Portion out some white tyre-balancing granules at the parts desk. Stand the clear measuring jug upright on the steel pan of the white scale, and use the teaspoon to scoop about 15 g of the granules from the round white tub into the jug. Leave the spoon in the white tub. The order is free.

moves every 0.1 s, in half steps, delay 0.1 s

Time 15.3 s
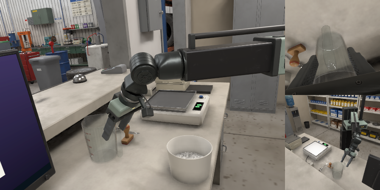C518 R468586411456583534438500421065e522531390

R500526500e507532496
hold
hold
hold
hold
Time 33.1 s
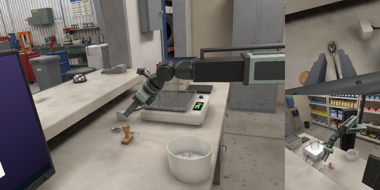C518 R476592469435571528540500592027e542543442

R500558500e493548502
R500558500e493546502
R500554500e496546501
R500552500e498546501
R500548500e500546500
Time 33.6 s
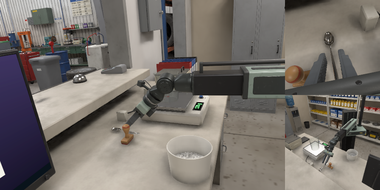C518 R475605469436572528540500592027e542556443

R500536500e507544498
R500520500e505526497
hold
hold
hold
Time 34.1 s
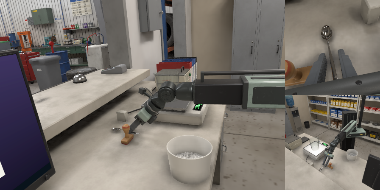C518 R475611469435571528540500592027e543564442

hold
R500502500
R500504500
hold
hold
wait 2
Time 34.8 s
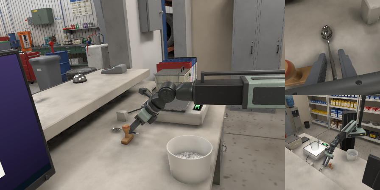C518 R475611469435570528540500592027e543564442

R500500500
R500498500
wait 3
R500500500500500500473
hold
hold
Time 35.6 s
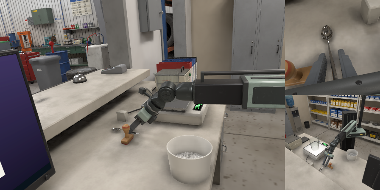C518 R475611469435571528540500592027e543564442

hold
hold
hold
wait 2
R500496500
R500490500
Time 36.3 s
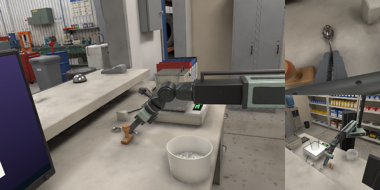C518 R475611469435571528540500592007e543564442

R500482500e500482500
R500472500e500472500
R500462500e500462500
R502452501e502458499
R500444500e504454499
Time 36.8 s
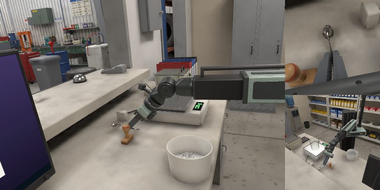C518 R475606469435571528540500592007e543558442

R500440500e507454498
R500444500e504454499
R500444500e504454499
R500448500e502454501
R500448500e500454500
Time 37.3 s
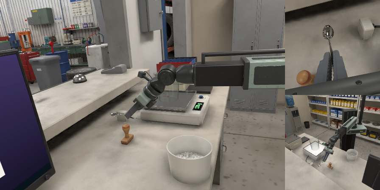C518 R475591469434569529540500592007e543543442

R500448500e500454500
R500448500e500454500
R500448500e500454500
R500446500e502454499
R500446500e502454499
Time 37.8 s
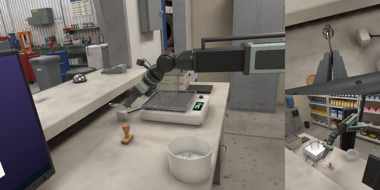C518 R475579469434569529540500592007e543531442

R500448500e502454501
R500446500e502454501
R500448500e502454501
R500448500e500454500
R500446500e502454501
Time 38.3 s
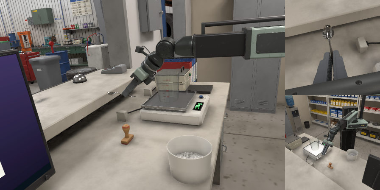C518 R475567469434569529540500592007e543521442

R500448500e502454501
R500448500e500454500
R500450500e500454500
R500454500e498454501
R500464500e495460503
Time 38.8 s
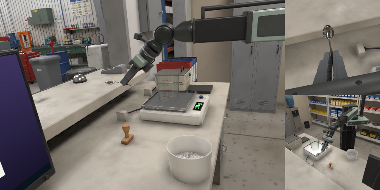C518 R475555469434570529540500592007e543508442

R500476500e498472501
R500488500e500488500
hold
hold
R503502497500502500500
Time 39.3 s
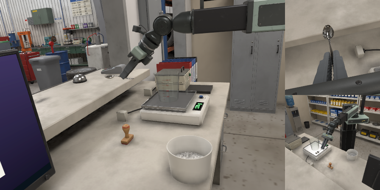C518 R475550469435571528540500592007e543502442

R514506479499506498500
R527510456497512495500
R542516433496518491500
R550522419495522488500
R553526409492524485500
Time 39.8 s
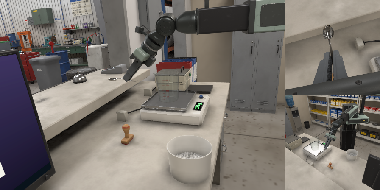C518 R481551461440573532547500588007e545502433

R554526405490526485500
R556526406488526482500
R556528406487526482500
R555530403482528482500
R555530403480528482500
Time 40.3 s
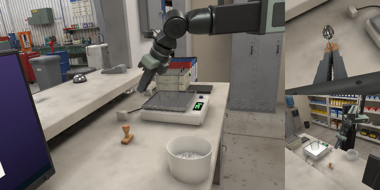C518 R495558437458583537566500575007e548502410

R554530405481528480500
R553528409479526479500
R550526414476526481500
R548524418474526482500
R545520423473526484500
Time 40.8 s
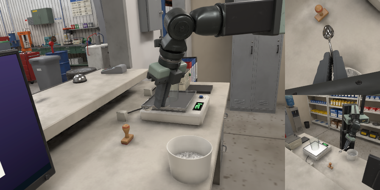C518 R509565413480593529582500557007e547502394

R542516427473524486500
R542514435471522485500
R540510441469522485500
R536506446468522487500
R535500452468520489500
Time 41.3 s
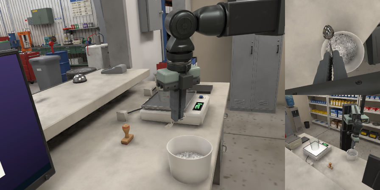C518 R521569393498600506593500536007e547502391

R533496457470518489500
R529494465471516492500
R522492473475512493500
R518492482481508494500
R509494490488504497500
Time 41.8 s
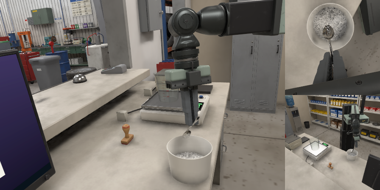C518 R528568384504598482598500522007e550502397

hold
hold
hold
R502500509
R504498516498502501500
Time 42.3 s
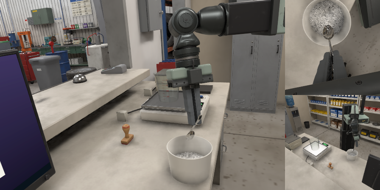C518 R529568383505598479598500521007e550502398

R502498513
hold
hold
hold
R500500500
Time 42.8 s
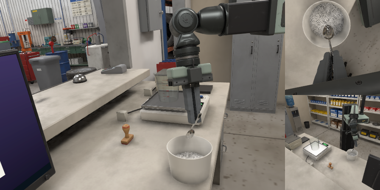C518 R529568385504597478598500520007e551502400

R500508500e501508498
R500524500e501524498
R500542500e501538498
R500554500e501546496
R500560500e502546492
R500558500e502546494
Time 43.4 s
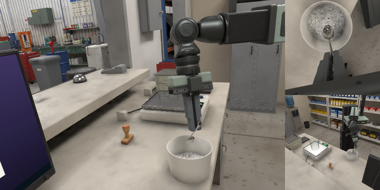C518 R529575385504598478598500520007e551509400

R500556500498500499500e501546498
R500558500e501546498
R500552500e500546500
R500540500e498542506
hold
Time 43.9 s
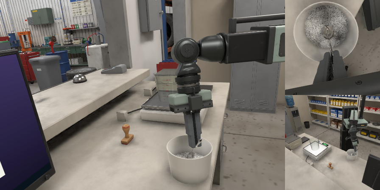C518 R529587385504598479598500520007e551522400

hold
hold
hold
R500500500
hold
hold
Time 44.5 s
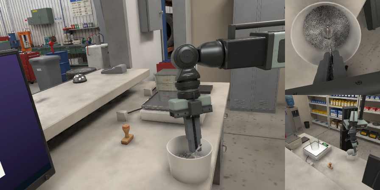C518 R529590385504597478598500520007e551525400

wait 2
R498504508508500502500
R496508513516498502500
R496508515520498504500
R497506512520500504500
R500504508524500505500
R500502506527500506500
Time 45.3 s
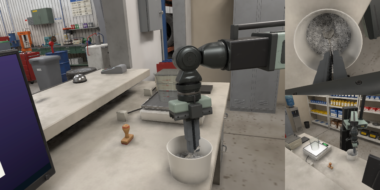C518 R529592388502600492598500521007e552525394

R499498502535500508500
R501488496545500509500
R504478487551500510500
R504466478553500511500
R506454473553500511500
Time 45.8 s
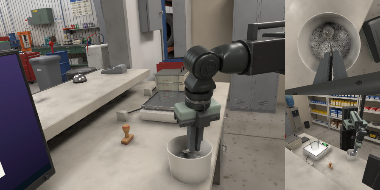C518 R529589387494596529598500521007e558525370

R506444471553500511500
R505438474549500512500
R506438481545500511500
R504444485538500507500
R503454490528500504500
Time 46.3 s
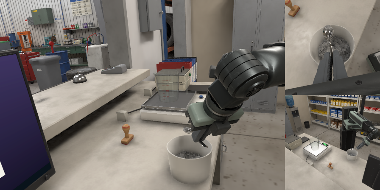C518 R530574381485574566598500521007e563525345

R501472496516500502500
hold
hold
hold
hold
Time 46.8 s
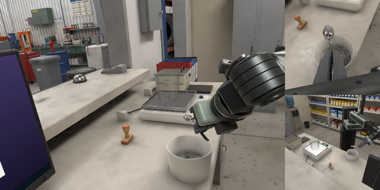C518 R531570380484567573598500521007e563525342

hold
hold
R500498500
R500492500e498490499
R500480500e498480499
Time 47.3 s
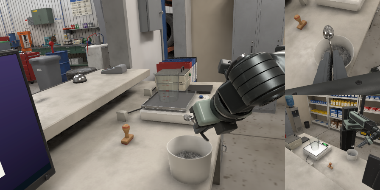C518 R531569380484567573598500521007e563524342

R500468500e498468499
R500458500e499460498
R500448500e499456496
R500440500e500454494
R500444500e499454496
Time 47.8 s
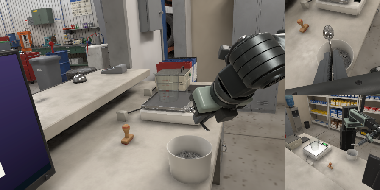C518 R531560380484566573598500521007e563514342

R500446500e499454498
R500448500e498454499
R500446500e499454498
R500448500e498454499
R500450500e500454500
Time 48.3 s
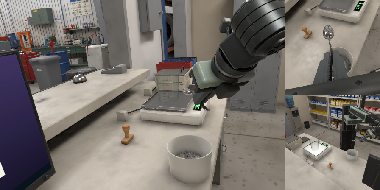C518 R531547379484565574598500521007e563502341

R500448500e500454500
R500446500e499454498
R502448501e500454500
R502448501e500454500
R499448502e498454499
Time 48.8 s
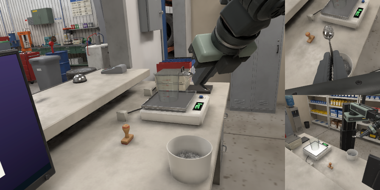C518 R531535379484566574598500521007e563492341

R500448500e498454499
R500452500e498454499
R500458500e497454503
R500470500e497464503
R500484500e498482501
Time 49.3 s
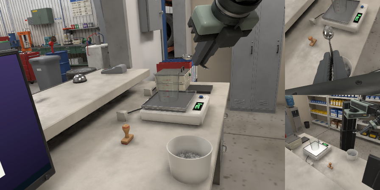C518 R531523380484567573598500521007e563477342

Re498496499
hold
hold
hold
R493498525500506500500
R483498551500512500500
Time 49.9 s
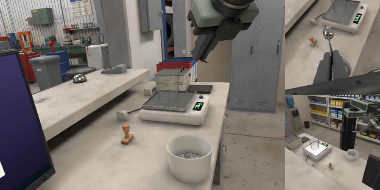C518 R531522380484567573598500521007e563477342

R477500573500514500500
R475500578500516500500
R476498583500516500500
R477498587500516500500
R477498593500516500500
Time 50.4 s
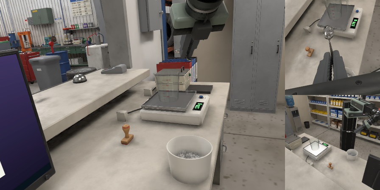C518 R525522399495567574600499507007e550477360

R479496596501518502500
R480496600501518502500
R481498601500516500500
R483498601500516500500
R486498600500516500500
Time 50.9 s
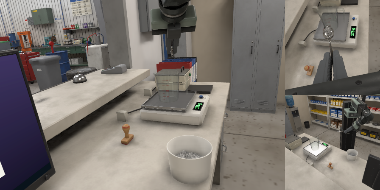C518 R520522423506567574600500493007e541477377

R488498601500516500500
R490498599500514500500
R490498599500514500500
R493498596499512502500
R496498594499512502500
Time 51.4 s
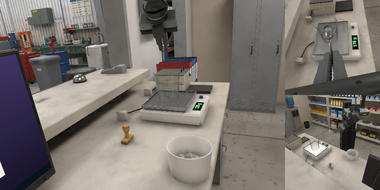C518 R517522449516567572598499479007e531477400

R498500595500512500500
R498500593500512500500
R499502591500512500500
R503506590498512501500
R506512589495510503500
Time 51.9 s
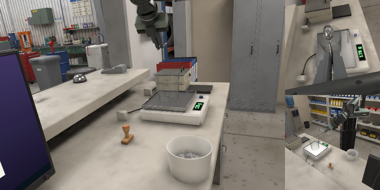C518 R516523476525569568594499466007e524476428

R509526586488510507500
R509538577478508510500
R509544557471506513500
R507546535469504514500
R505546518466502515500
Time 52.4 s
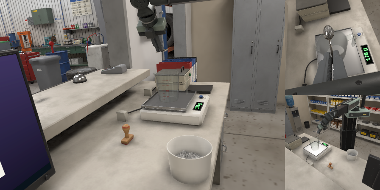C518 R518531495524581553591500459007e526477453

R504542509464500517500
R504536509464500517500
R504532509464500517500
R505528512465500515500
R506522514465500515500
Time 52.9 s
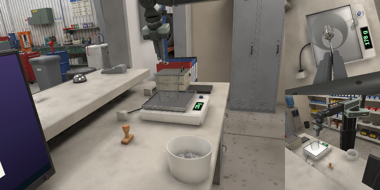C518 R519541498511596525591500459007e535477472

R508514517464500517500
R509506519464500517500
R509500519464500517500
R508494521464500517500
R510488522464500517500
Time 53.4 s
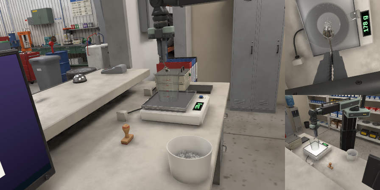C518 R521543503497600493591500459007e545477495

R510480522464500517500
R508476521465500515500
R509470519467500513500
R509468519467500513500
R508466517471500513500
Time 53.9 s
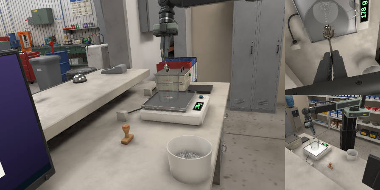C518 R524538508484591463591500459007e553477518

R506468514474500511500
R505472510481500509500
R502484507488500505500
hold
hold
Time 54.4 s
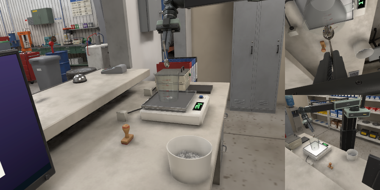C518 R525532511477582447591500459007e557477528

hold
R497500474500496500500
R491500443500492500500
R487502415502488499500
R485502400502486499500
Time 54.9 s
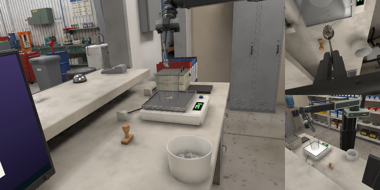C518 R524532503479582447593500463007e554477519

R487502392502484501500
R490502389502484501500
R495502388502484499500
R497504389503484497500
R498506389505484497500
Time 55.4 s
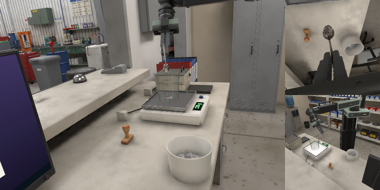C518 R521533475487584447597500476007e549477493

R499508387506484500500
R501508388506484500500
R503510388509484498500
R502510390509484498500
R504510391511484499500
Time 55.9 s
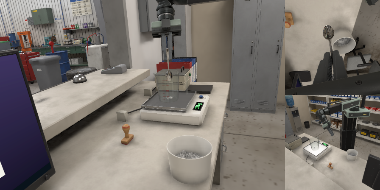C518 R521535448495587451599499489007e546477470

R506510391510484501500
R509512390512484501500
R511512391513484499500
R514512394513486499500
R516512394514484502500
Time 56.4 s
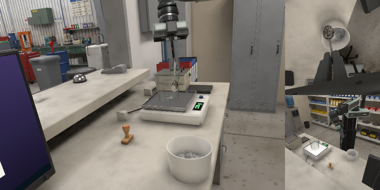C518 R523538420502592461600500503007e545477439

R518510393514484502500
R519510399514486502500
R518508407514486502500
R517506426512488501500
R514504444508492502500
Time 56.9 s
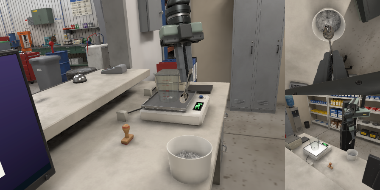C518 R528541391505597475598499518007e549477405

R509502469504496501500
R503500488
hold
R500500500
hold
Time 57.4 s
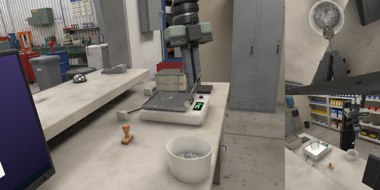C518 R529542385505597478598499521007e551477400

R500506500e501506502
R499516502e499518502
R500528500e499530502
R500540500e502538501
R500550500e501544498
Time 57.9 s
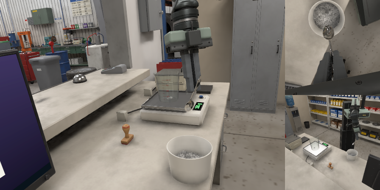C518 R529546385505597478598499521007e551480400

R500558500e501546496
R500560500e504546495
R500556500e501546498
R500558500e502546501
R500556500e502546501
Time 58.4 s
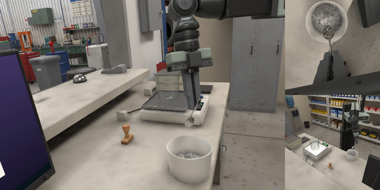C518 R529559385505598479598500521007e551492399

R500556500e502546501
R500558500e502546501
R500558500e502546501
R500558500e502546501
R500556500e502546501
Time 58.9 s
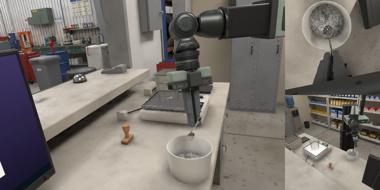C518 R529571385505598479598500521007e551504399

R500558500e502546501
R502556501e502546501
R500556500e502546501
R499556502e500546500
R500552500e499546502
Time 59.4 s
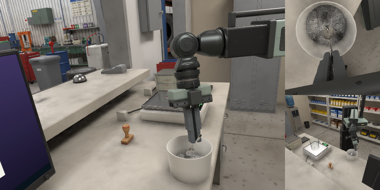C518 R529584385505598479598500521007e551517399

R500542500e500544506
R500526500e499528504
R500510500e499510502
hold
hold
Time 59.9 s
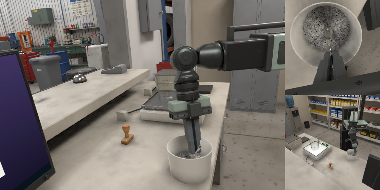C518 R529591385505597478598499521007e551526400

hold
hold
hold
hold
R500504508508500502500
R498506516515500504500
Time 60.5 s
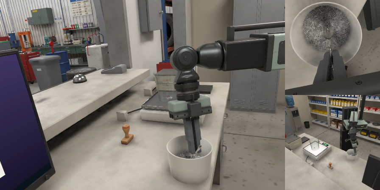C518 R529591386505598479598499521007e551526399

R497508518519500506500
R496506513519500506500
R498504508522500504500
R498502506527500506500
R499498502537500509500
